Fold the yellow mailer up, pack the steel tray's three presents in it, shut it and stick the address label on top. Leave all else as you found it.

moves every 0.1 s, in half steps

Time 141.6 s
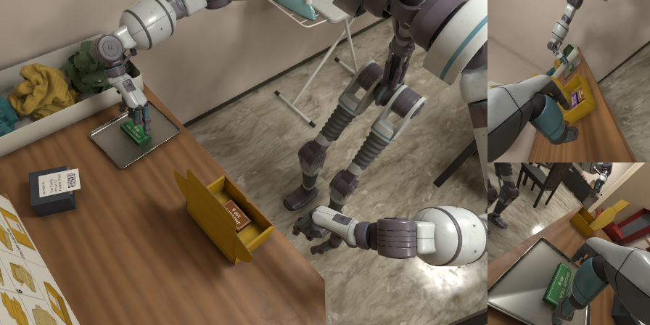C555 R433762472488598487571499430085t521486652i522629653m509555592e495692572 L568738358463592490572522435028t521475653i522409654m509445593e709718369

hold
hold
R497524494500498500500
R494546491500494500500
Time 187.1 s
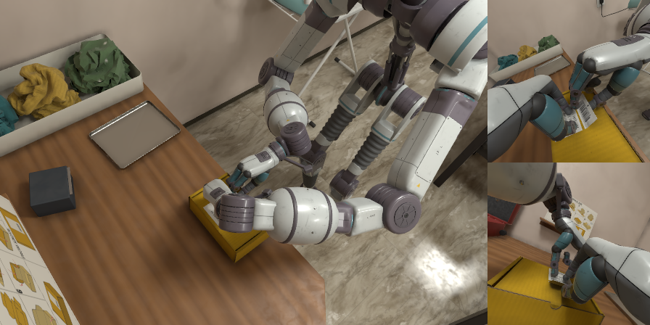C555 R521752398453578459429439465009t520535653i524576655m509553590e559760541 L512756390516598512564499423005t523462652i524427653m509446589e625722376

R507496505m500501502 Lm500500503
R507498503t502502500m500501502 Lt496504501i499493501
R507498503t501502500 Lt496504501m500500501
R509496505t501503500 Lt495504501i499495501
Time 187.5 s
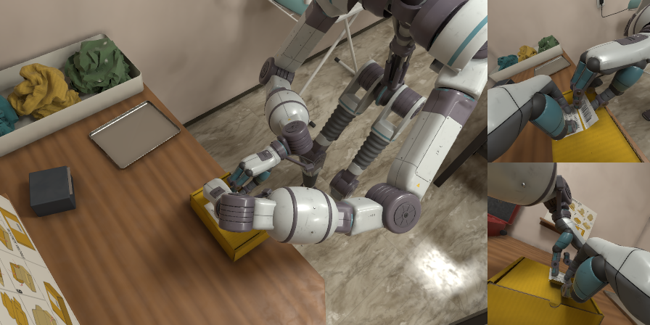C555 R522752399453578459429439466008t522536653i524576655m509554592e560760542 L512756390516598513564499423008t524462653i523422654m509446592e624722376

R509496507 Lt494505501
R512494508 Li499496501
R516492510e501500506 Lt493505501i499496501
R520492513e502500510 Lt492505500
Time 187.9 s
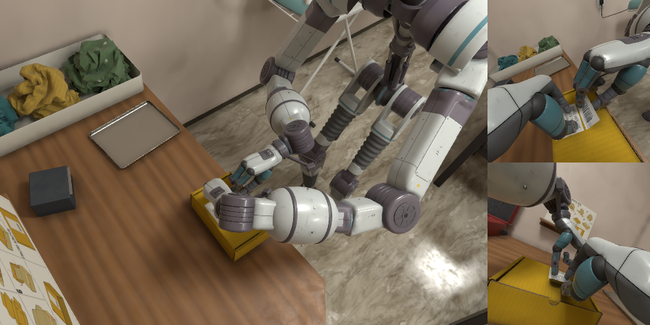C555 R523752400453578459428439466007t523538654i524576655m509554592e561760543 L512755390516598513564500423009t524463653i523420655m509446592e625722377

R525490518t499502499 Lt492505500
R526490520t498502499 Lt493505500
R514494512t499500500 Lt493505500
Rt499500500
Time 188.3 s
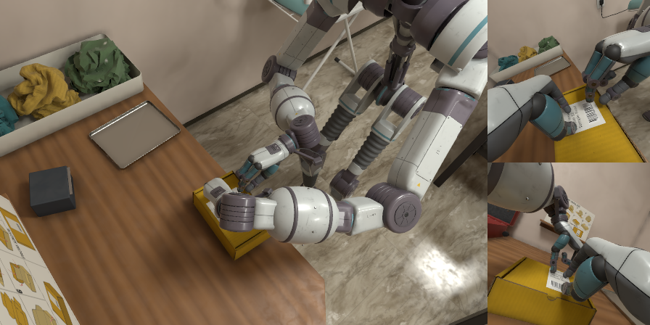C555 R529750404453578458429439466005t522540653i524576655m509554592e562761546 L512755391516598513564500423012t521465653i523419655m509446593e625722377

R497502496t500501500
hold
Rt500501500 Lt495503501
Lt496503501
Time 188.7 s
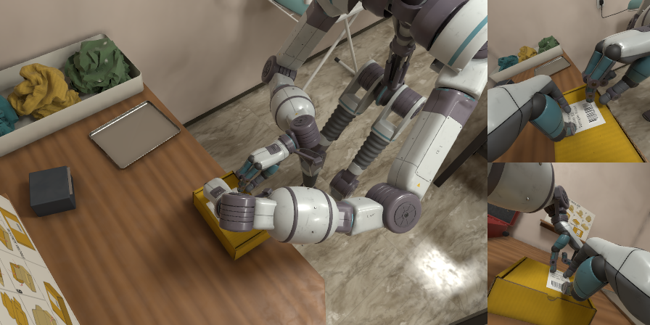C555 R529750404453578459428439466004t522540653i524576655m509554592e562761546 L512755390516598513564500423013t520465653i523419655m509446593e625722377

R495502497
R495504497 Li500499500
Lt497503501
hold
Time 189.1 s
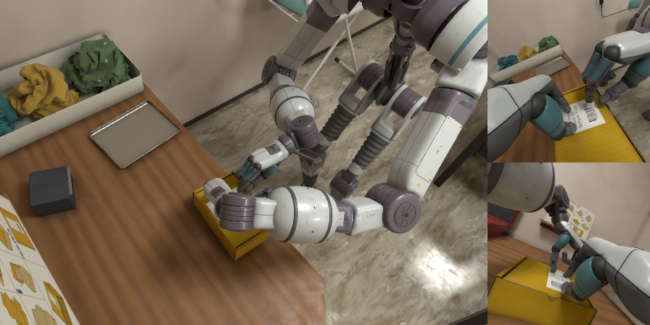C555 R528750404453578459428439466004t522540653i524576655m509554592e562761546 L512755390516598513564499423012t520465654i523418655m509446593e624722376

hold
Lt497503500i500501500
R496490511502498500500 L500510498
R494468536504498499500 L500494498t498503500i500502500
R485458553510492500500e461480543 L509486507502504500500t498502500
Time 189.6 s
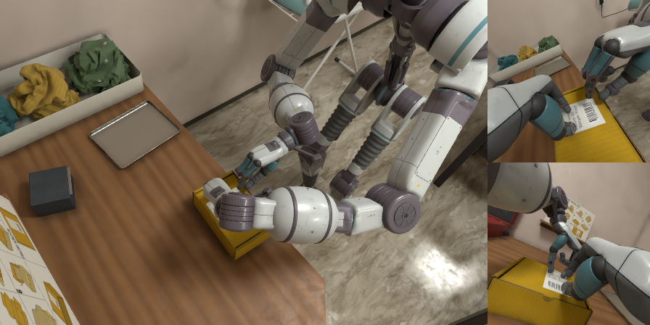C555 R528747407454579459429440464004t522540653i524576655m509554592e561760548 L512755390516598513564499423013t519466654i523419655m509446592e625722376

R476464561518486501500e434466556 L522482525502512500500t501500500
R468472562522480500500e419456560 L525496528500512500500t502498500
R463480559526478500500e417450560 L515514516500506500500t503498500e512506498
R463484555526478500500e418442556 L505522505
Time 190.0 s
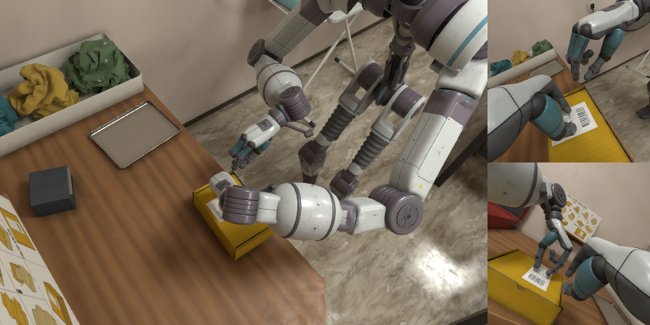C555 R522741420458584466435446446004t522540653i524576655m509554592e546752560 L516754395517598512559499419012t520465654i523420655m509446592e627723376

R462482553526478500500e420436556 L500522500
R463484555526478500500e422430556 L500522500
R463484555526478500500e424426555 Lt500499500
R462484553526478500500e430422554
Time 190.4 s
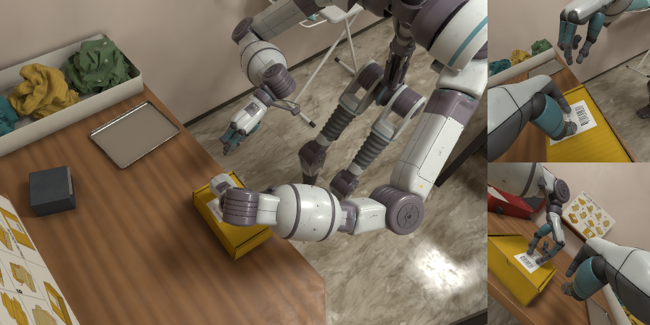C555 R515737433462589476446458427004t522540653i524576655m509554592e529737573 L516755394517598512559500419012t522465653i523420655m509446593e627723376

R462484553526478500500e436418553
R470488541520484499500e452434540
R485494519510492498500e477466518 Li500499499
L502508500t499499499
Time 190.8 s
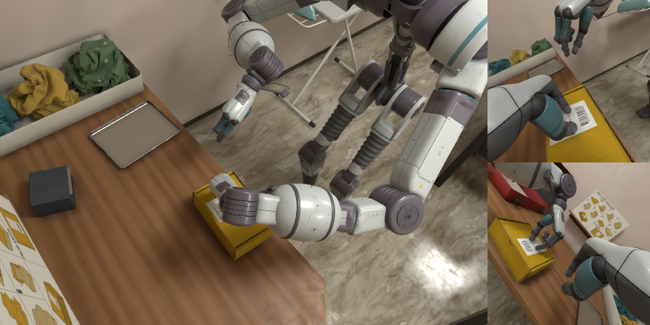C555 R509735441464592484456468416004t522540653i524576655m509554592e520725582 L516755394517598511559499419012t522465653i523420655m509446593e627723376

R497500496 L502492500
L516484512
L540480532i500500501
L549496537t500500501
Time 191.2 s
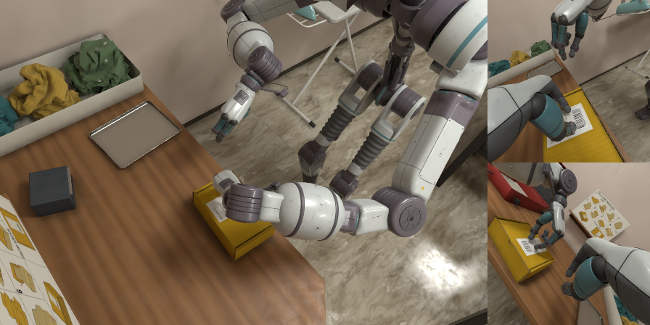C555 R509735441465592484456469416004t522540653i524576655m509554592e519724581 L518753396517598512559500419011t521464653i523419654m509446593e631724375

L530510519
L507522505
L498528498
L498522500
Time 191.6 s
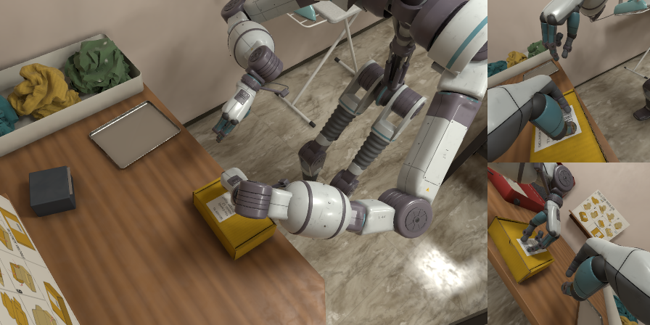C555 R509735441464592484456469416004t522540653i524576655m509554592e520724581 L524756400517598512559500419011t522464653i523419655m509446593e635727376

L502516502
hold
hold
L500516500t500501500
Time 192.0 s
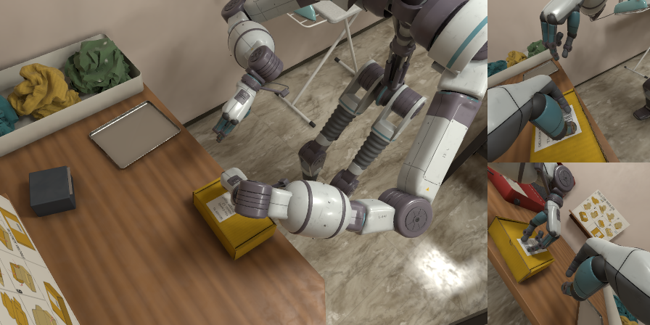C555 R509735441464592484456469416004t522540653i524576655m509554592e520724581 L524756400517598511559499419011t521464653i523419655m509446593e635727376

hold
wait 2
L502504500
L502484500
L503460495
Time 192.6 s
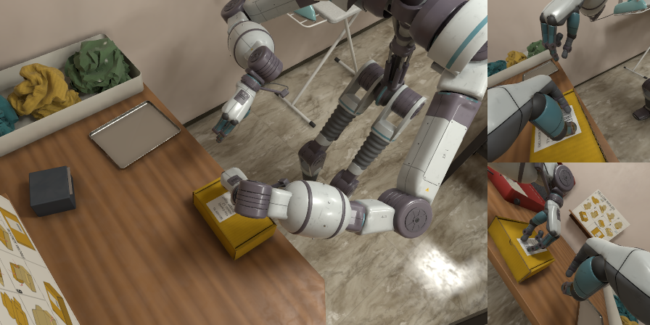C555 R509735441465592484456469416004t522540653i524576655m509554592e520725581 L524755400517598512559499419012t521465653i523419655m509446593e635727376

L510442488
L526440473
L543442454500500502500
L557448442499498504500
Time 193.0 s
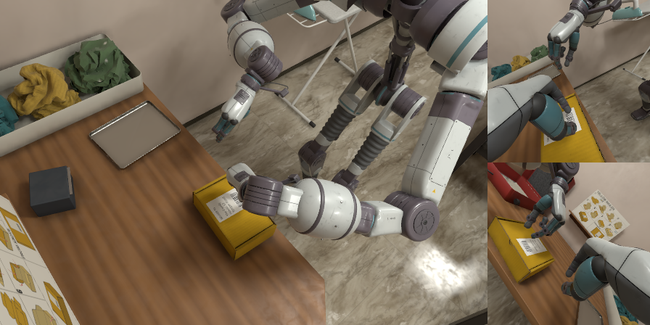C555 R509735441465592484456469416004t522540653i524576655m509554592e520724581 L529742394516598512559500419012t521465653i523419655m509446593e638723371

L567462438497496509500
L573474437494492515500
L577484437491490522500
L581492438490488524500
